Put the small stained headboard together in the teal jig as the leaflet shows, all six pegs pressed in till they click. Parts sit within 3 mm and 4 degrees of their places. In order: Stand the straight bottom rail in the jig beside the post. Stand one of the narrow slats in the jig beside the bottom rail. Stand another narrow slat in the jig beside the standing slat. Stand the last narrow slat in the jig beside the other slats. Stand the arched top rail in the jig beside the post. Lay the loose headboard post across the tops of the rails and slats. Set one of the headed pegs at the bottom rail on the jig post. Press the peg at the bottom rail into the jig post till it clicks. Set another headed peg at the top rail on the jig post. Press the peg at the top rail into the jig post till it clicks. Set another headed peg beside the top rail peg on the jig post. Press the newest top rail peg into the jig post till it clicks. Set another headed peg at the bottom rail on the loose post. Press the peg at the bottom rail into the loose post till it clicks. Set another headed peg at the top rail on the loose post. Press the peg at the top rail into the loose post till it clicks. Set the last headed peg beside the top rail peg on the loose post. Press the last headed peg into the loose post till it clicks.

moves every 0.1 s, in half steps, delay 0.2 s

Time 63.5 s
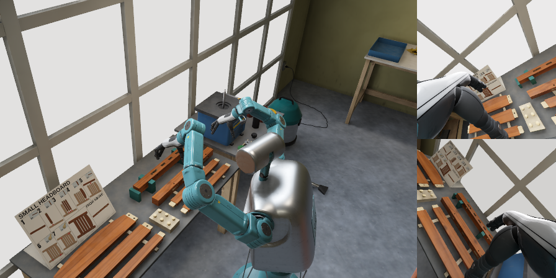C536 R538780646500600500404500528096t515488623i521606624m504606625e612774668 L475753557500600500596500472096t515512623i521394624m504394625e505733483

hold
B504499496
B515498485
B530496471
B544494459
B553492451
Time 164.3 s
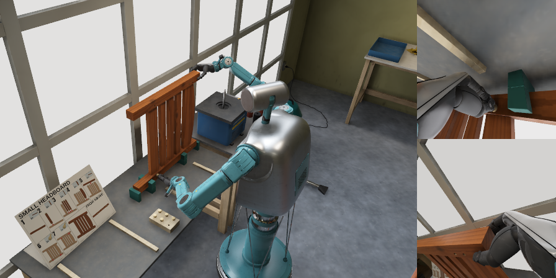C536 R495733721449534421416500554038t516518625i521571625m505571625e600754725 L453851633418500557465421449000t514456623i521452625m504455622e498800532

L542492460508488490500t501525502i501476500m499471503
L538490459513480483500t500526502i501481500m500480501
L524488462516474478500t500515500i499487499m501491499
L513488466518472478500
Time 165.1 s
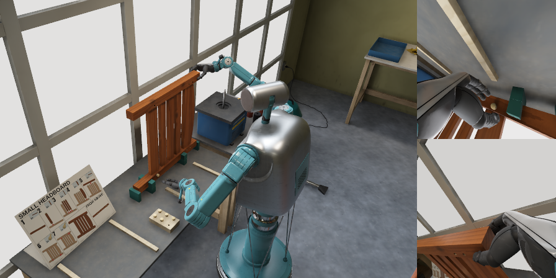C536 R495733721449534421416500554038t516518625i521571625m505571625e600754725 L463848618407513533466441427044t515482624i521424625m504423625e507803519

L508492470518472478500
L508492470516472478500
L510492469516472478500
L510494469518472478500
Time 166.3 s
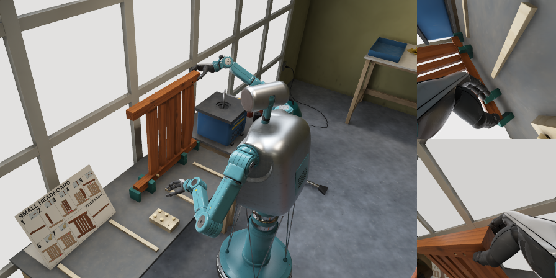C536 R495733721449534421416500554038t516518625i521571625m505571625e600754725 L469845597418556491501485401044t515483624i521424625m504423625e520804508

L505496468518472478500
L505496468517472476500
L505496468517472476500
L505496466518472478500
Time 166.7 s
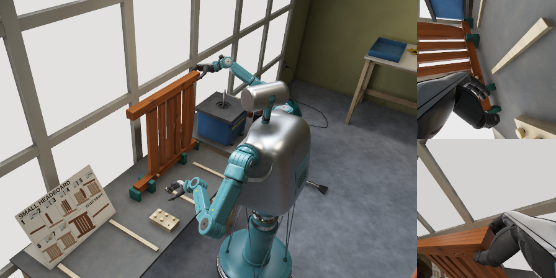C536 R495733721449534421416500554038t516518625i521571625m505571625e600754725 L471845590431571483520496402044t515483624i521424625m504423625e523803504

L505498466518472478500
L503498467516472478500
L503498467516472478500
L503498467518472478500
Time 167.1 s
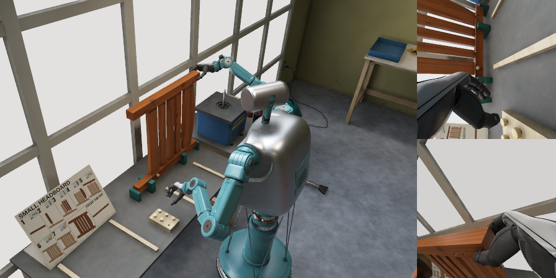C536 R495733721449534421416500554038t516518625i521571625m505571625e600754725 L472845583448583480539503408044t515483624i521424625m504423625e526801500

L505498466517472476500
L503498467517474476500
L503500467516474478500e507478478
L503500467516472478500
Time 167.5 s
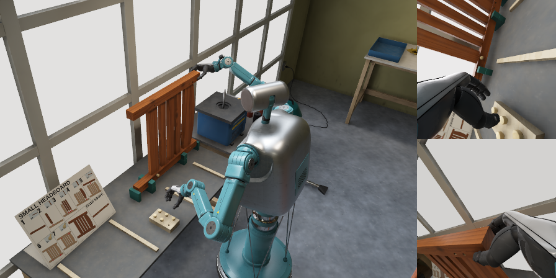C536 R495733721449534421416500554038t516518625i521571625m505571625e600754725 L474845576467593483557506418044t515483624i521424625m504423625e528797496

L505500466517472476500
L505500464517472476500
L503500465518472478500
L501506467516474480500
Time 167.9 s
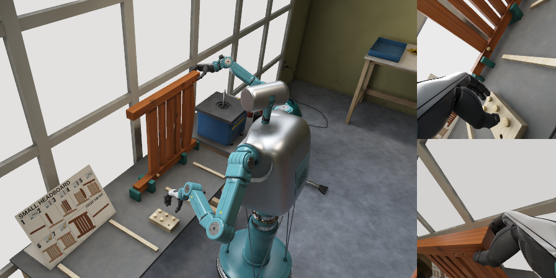C536 R495733721449534421416500554038t516518625i521571625m505571625e600754725 L476845569486599491573504432044t515483624i521424625m504423625e531793491

L502518471513478483500
L502528479507484486500
L502532489505492493500
L502526498
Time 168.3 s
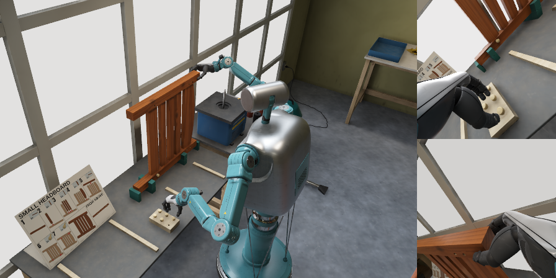C536 R495733721449534421416500554038t516518625i521571625m505571625e600754725 L476848563500600499584500445044t515483624i521424625m504423625e535791489

hold
hold
hold
Le510510506
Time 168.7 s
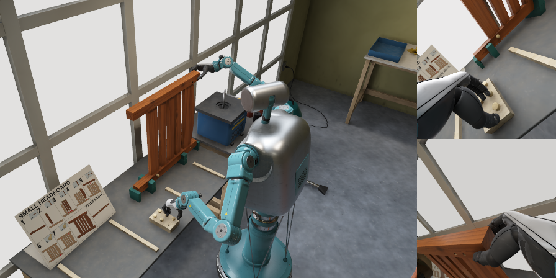C536 R495733721449534421416500554038t516518625i521571625m505571625e600754725 L477851563500600500584500446044t515483624i521424625m504423625e537793489

Le526530517
Le539544528
Le545550535
L498500500e544548542
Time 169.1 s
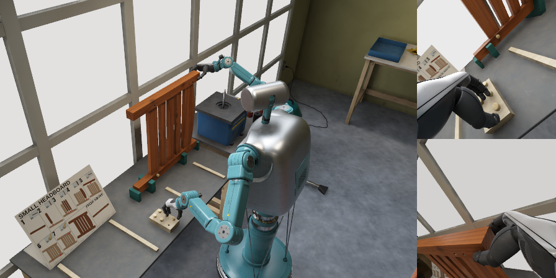C536 R495733721449534421416500554038t516518625i521571625m505571625e600754725 L477851563500600500584500446044t515483624i521424625m504423625e541798492

Le540546544
Le530534534
hold
hold
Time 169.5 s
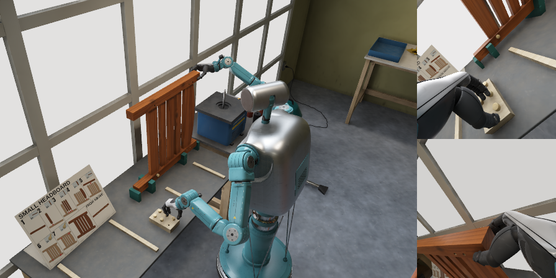C536 R495733721449534421416500554038t516518625i521571625m505571625e600754725 L477851563500600500584500446044t515483624i521424625m504423625e550807500

L500512500t500499500i500501500m500501500
L502524500t500493500i500507500m500507500
L502526500t500488500i500512500m500512500
L500520500t500489500i500512500m500512500
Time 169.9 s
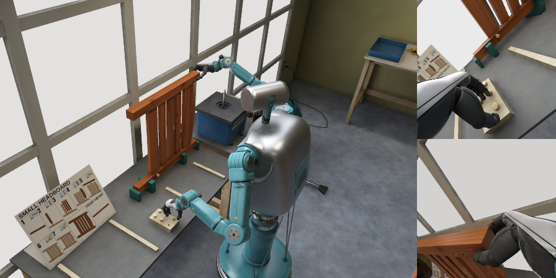C536 R495733721449534421416500554038t516518625i521571625m505571625e600754725 L477854563500600500584500446041t515481624i521426625m504425625e550808501

L498512500t500490500i500513500m500513500
L498506500t500490500i500506500m500506500
L500502500t500497500i500505500m500506500
Lt501496498i500506498m500502499
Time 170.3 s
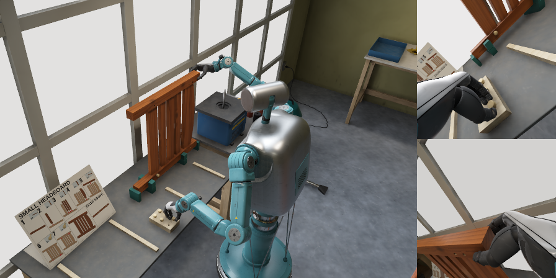C536 R495733721449534421416500554038t516518625i521571625m505571625e600754725 L477857563500600500584500446014t515469624i521439626m504440626e551808502

Lt503484493i499515494m500506497
Lt504471487i498522490m501509495
Lt505468485i498524488m501509495
Lt505468485i500527487
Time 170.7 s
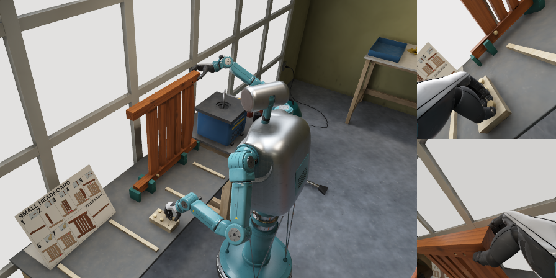C536 R495733721449534421416500554038t516518625i521571625m505571625e600754725 L477857563500600500584500446008t514466623i519440625m504446623e551808502

Lt503471487i502526489m500506498
Lt502479492i498521492m500501500
Lt504480493
L500490500t505483494i497518493
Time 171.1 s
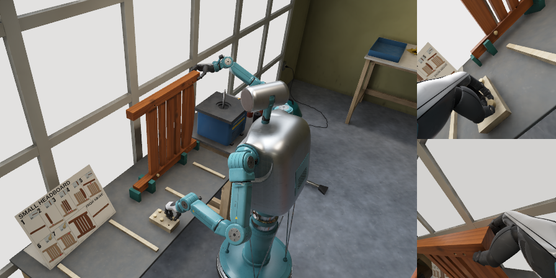C536 R495733721449534421416500554038t516518625i521571625m505571625e600754725 L477857563500600500584500446005t513464623i523440626m504448623e551808502

L500472500t504485495i499517494m500499501
L500456500t503487495i499517494m500498501
L500448498t503488496i498518493
L498442502498502500500i499518493m500498501
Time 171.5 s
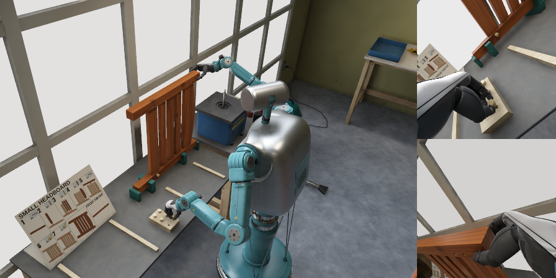C536 R495733721449534421416500554038t516518625i521571625m505571625e600754725 L477851563500600500584500446007t515465623i522439626m504447623e550807501

L498436509497504503500t503488496i499517493
L493446526495510507500t503487496
L488468550491520514500
L488488566486526521500t504484494i498517493m500501499
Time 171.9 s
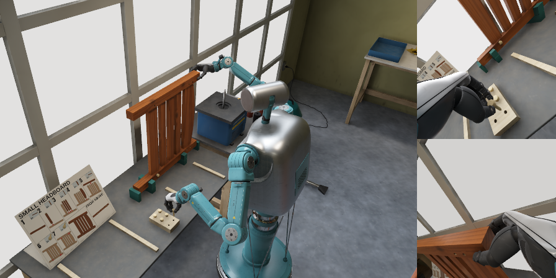C536 R495733721449534421416500554038t516518625i521571625m505571625e600754725 L476839565497600498582501443008t514466623i522440626m504446624e544805499

L493496571487528523500t504482493i498518493m500502499
L501498569487528523500t505479493i498520493m500504499
L507502568487526523500t505477491i499522491m500504499
L511504567487526523500
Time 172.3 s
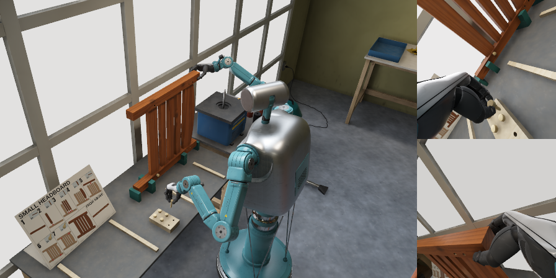C536 R495733721449534421416500554038t516518625i521571625m505571625e600754725 L474838579481598490569506428008t515466623i520440626m504447623e535809505

L514506566487528523500t503479492i500521492m500502499
L518508566487528523500t503482494i499519493m500501500
L520508565487526523500t503484495i499518493m500499500
L522508565487526523500t503486496i499516494
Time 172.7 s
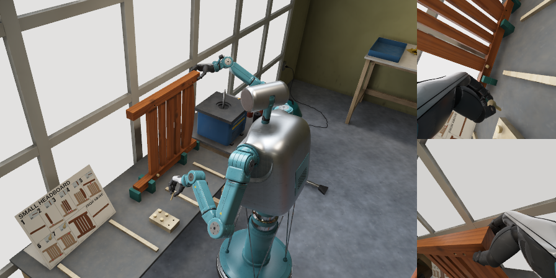C536 R495733721449534421416500554038t516518625i521571625m505571625e600754725 L476838592462591486552509415007t515466623i521440627m504448623e532813513

L524510564487526523500t503488496i498515494m500499500
L526510564485526524500
L526510564485526524500t503488496
L526510564487526523500t503486496i499516494
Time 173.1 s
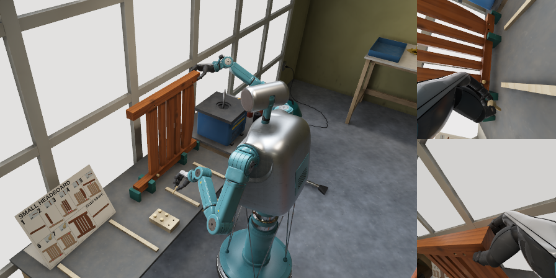C536 R495733721449534421416500554038t516518625i521571625m505571625e600754725 L480840606444581485534506406008t515467624i521440626m504447624e532817522

L526512562487526523500t504482494i499518493m500501500
L526512562487526525500t504481493i499519492
L526512562487526525500m501502499
L528512563487526523500t504481493
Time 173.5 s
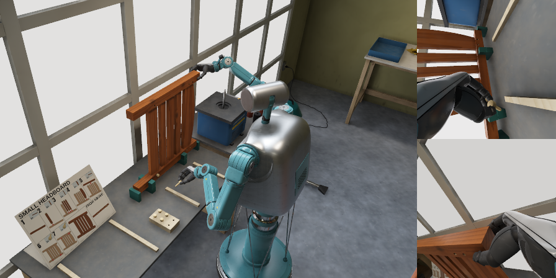C536 R495733721449534421416500554038t516518625i521571625m505571625e600754725 L485842619428568489515501401008t515467624i520441626m504447624e532820531

L528510562485526524500
L528510562485526524500t503480493i500520492
L526512562487526523500
L526512562487526523500
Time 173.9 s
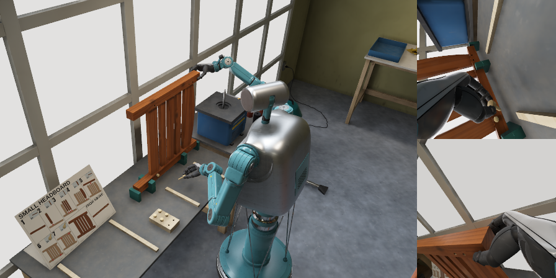C536 R495733721449534421416500554038t516518625i521571625m505571625e600754725 L490843633415553497497491400008t515467624i520441626m505447624e531822539

L525512560487526523500
L525512560487528523500t503482494i500519493
L526512562485528524500
L526514562485526524500
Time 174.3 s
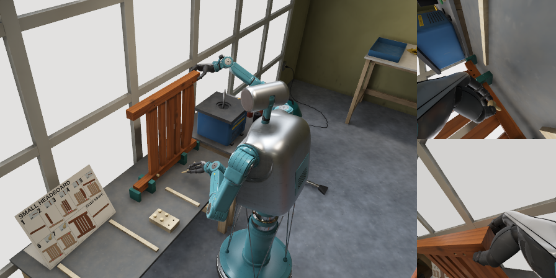C536 R495733721449534421416500554038t516518625i521571625m505571625e600754725 L495845646408538510481479404008t515467624i521441626m505447624e530822548

L525512560487526523500
L523512560487526523500t505483495i496517493m500501500
Rt503539486i499476492m501485495 L521510561485526524500t505484495i496516493
L521512561485526524500t505485495m499500500
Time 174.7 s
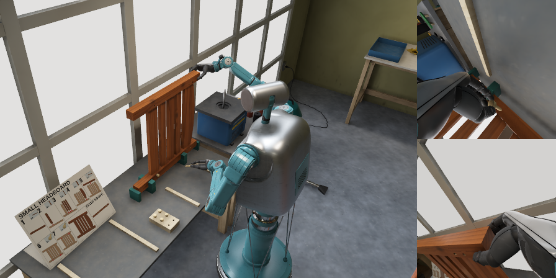C536 R495733721449534421416500554038t516518625i521571625m505571625e600754725 L500847660406523524469465412007t514466624i523442626m505447624e528821557

L521512561487526523500i498516494
L520512563487526523500t504486496i499516494m500498501
L520510563485526524500e487480554
L515510560484526522500e487478554
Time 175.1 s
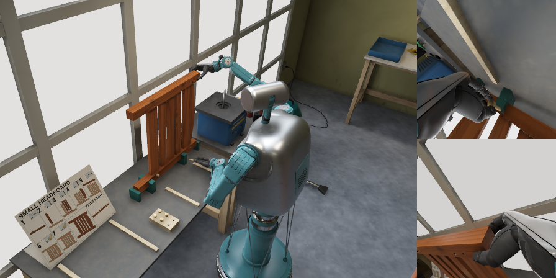C536 R495733721449534421416500554038t516518624i521571625m506572625e600754725 L505849673409509539462449423008t515467624i521441626m504447624e527819568

L506510558488522519500e485474552
L495508550491516514500e480470549
L481504537495510507500e474470540
L478502523498504502500e475476526
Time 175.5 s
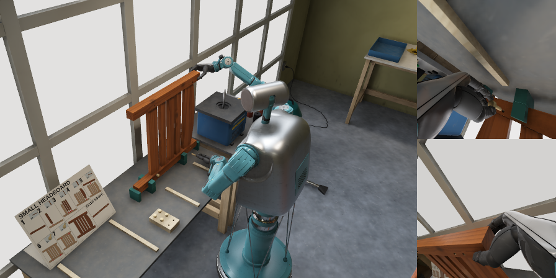C536 R495733721449534421416500554038t516518624i521571625m506572625e600754725 L507851686415500553459437434009t515467624i522441626m504446624e524813579

L486500511498502500500e481484516
L495500505e490490508
L496500501t505487496m500501500e495494503
hold
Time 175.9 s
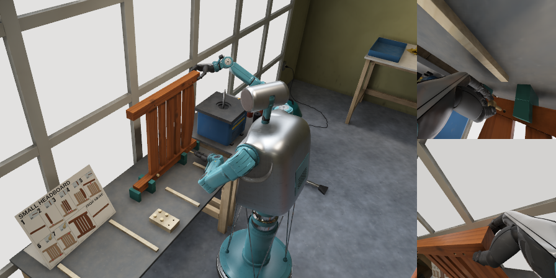C536 R495733721449534421416500554038t516518624i521571625m506572625e600754725 L504851689416500554458436436009t515467624i522441626m504446624e520810583

hold
Li498515494m500502499
Lt504487496
hold
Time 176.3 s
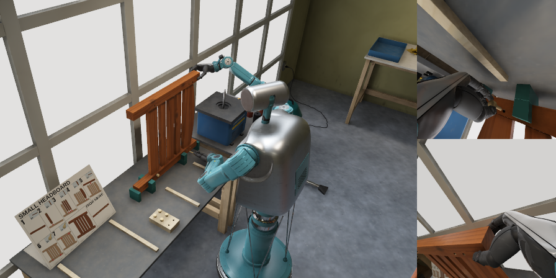C536 R495733721449534421416500554038t516518624i521571625m506572625e600754725 L503851689416500555458436436009t516467624i522441626m504447624e520809583

hold
L495498507500502498500
L490498512499504496500
L486498513
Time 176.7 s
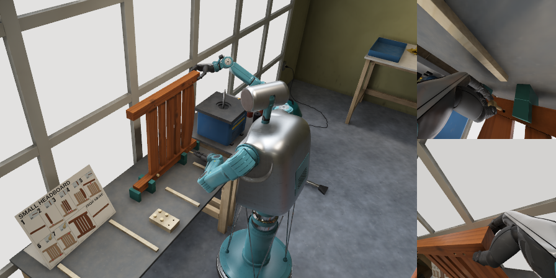C536 R495733721449534421416500554038t516518624i521571625m506572625e600754725 L503851690416500555458436436008t516468624i522441626m504447624e520809584

L486500511
L486500509
L486500509
L487500507
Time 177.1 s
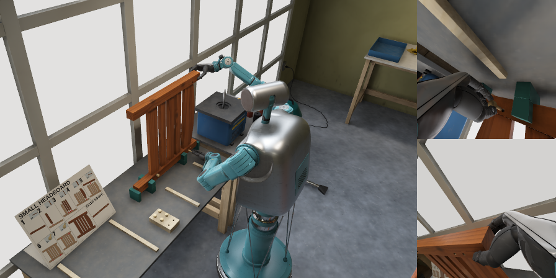C536 R495733721449534421416500554038t516518624i521571625m506572625e600754725 L500851692417501556456436437008t516468624i522441626m504448624e519808586

Rt504539486m499485495 L491500506
L495500503t502486496m500499500
hold
hold
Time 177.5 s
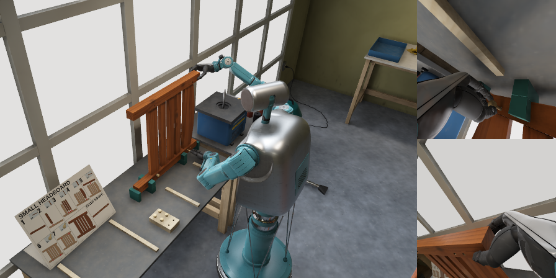C536 R495733721449534421416500554038t516518624i521571625m505572625e600754725 L498851694417502556456436437009t516468624i522441626m504447624e519807587

hold
L495500503t503484495i498516494m500501500
L489500506m500502499e492490512
L486500509e489484515
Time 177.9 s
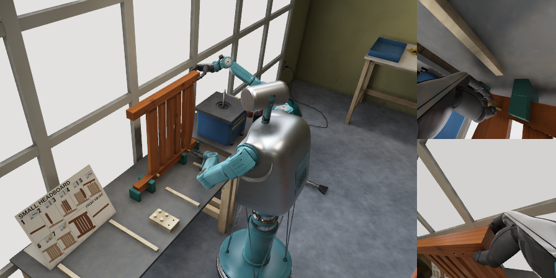C536 R495733721449534421416500554038t516518624i521571625m505572625e600754725 L498851694417502556456436437009t516468624i522441626m504447624e519807587

L486502509e493486514
L483502508e496490511
L483500508
L489500506
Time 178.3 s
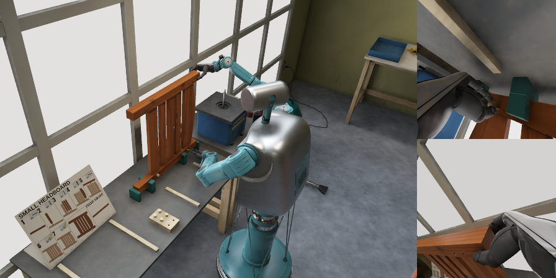C536 R495733721449534421416500554038t516518624i521571625m505572625e600754725 L495851695417501556456436437008t516468624i521441626m504447624e517804590

L493500504
hold
hold
L496500501t502488497i500512496
Lt501496499i500504499m500501500
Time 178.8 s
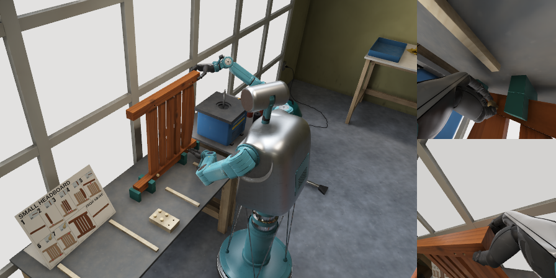C536 R495733721449534421416500554038t516518624i521571625m505572625e600754725 L495851696417502556456436437008t516468624i521441626m504447623e517804590

L500500498t500501500i500499500m500499500
L501500496t500501500i499499500m500498500
L507500494t500502500i499498500m500497500
L513500493t500502500i500498500m500497500
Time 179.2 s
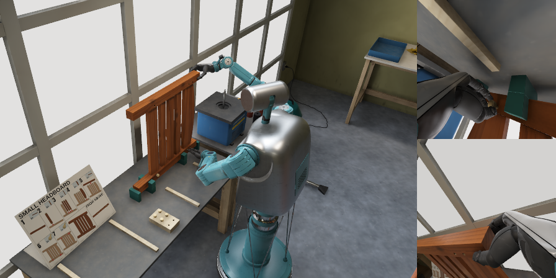C536 R495733721449534421416500554038t516518624i521571625m505572625e600754725 L495851696417501556456436437012t515469624i521439627m504446624e517804590

L518500490t500505499i500494499m500492500
L518500488t500505500i500494499m500490501
L514500491t500502500m500491501
L511500494m500495501
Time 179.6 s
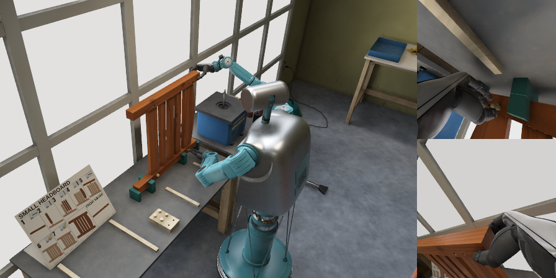C536 R495733721449534421416500554038t516518624i521571625m505572625e600754725 L498851694417502556456436437022t515474624i521434626m504439624e517805588

L506502490i501500500m500498501
L504504489t500499500
L500504492
L502502498
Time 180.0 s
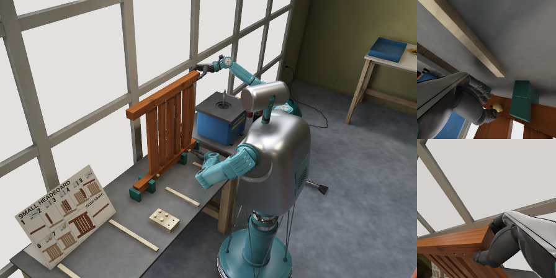C536 R495733721449534421416500554038t516518624i521571625m505572625e600754725 L499851692417502556456436437026t515474624i521433626m504434625e517806586

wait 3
L498500500t500495500i500506500m500505500
L497500503
Li500506500m500505500
Rt502539487i499476493m500484495 L497500503t500496500i500506500m500505500
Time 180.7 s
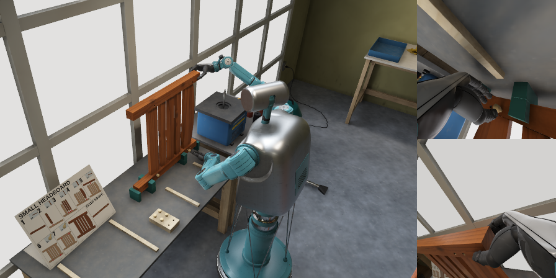C536 R495733721449534421416500554038t517518624i521571625m505572625e600754725 L500851691417502556456436437020t515471624i522436626m504436625e517806586

Lt500496500i500506500m500505500
L497500503t500496500i500506500m500505500
L495500503t500496500i500507500m500506500
L491500506t500496500m500506500
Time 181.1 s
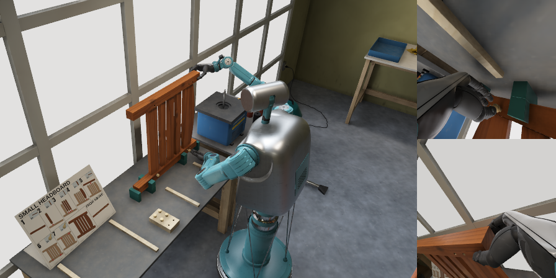C536 R495733721449534421416500554038t516518624i521571626m505572625e600754725 L499851692417502556456436437008t515466624i522443626m504442626e517806586

L487500507t500496500m500505500
L484500510t500495500
L482500512t499495500
L480498512t500497499i499503499m500501500
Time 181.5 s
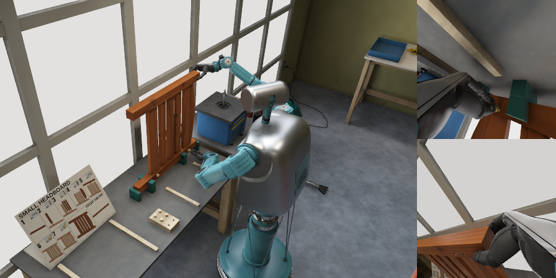C536 R495733721449534421416500554038t516518624i521571626m505572625e600754725 L497851693417502556456436437000t516461624i522449626m504449626e517805587

L472498514t501486495i498510496m500503499
L468500515t502478490i498516493m500506497
L477500509t504465481i498524487m501511494
Lt505466481
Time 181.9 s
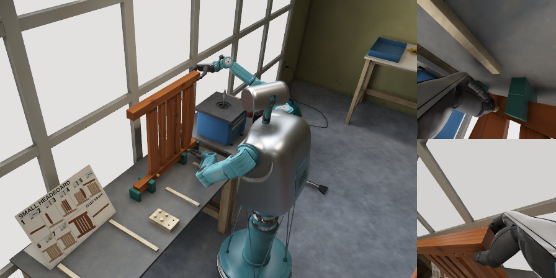C536 R495733721449534421416500554038t516518624i521571626m505572626e600754725 L494851695417502556456436437000t515459624i520450626m504452624e517804590

L491498504m501508495
Lt505471484i498522488m501506496
Lt505469482i498524487m501507495
L499498496t504474486i498520490m500504497
